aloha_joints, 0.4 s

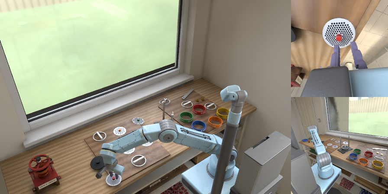R joints -64 55 -2 61 -19 76 101, 360 588 59, -1 -1 -100, -87 -48 1, 26. Torso joints 463. Base. Camera -531 966 1241, 68 -47 -56, -57 -82 -1
[-1.118, 0.957, -0.043, 1.066, -0.334, 1.333, 1.765, 0.36, 0.463, 0.000, 0.000, 0.000]

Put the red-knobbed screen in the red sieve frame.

[-1.119, 0.961, -0.042, 1.067, -0.331, 1.325, 1.767, 0.36, 0.464, 0.000, 0.000, 0.000]
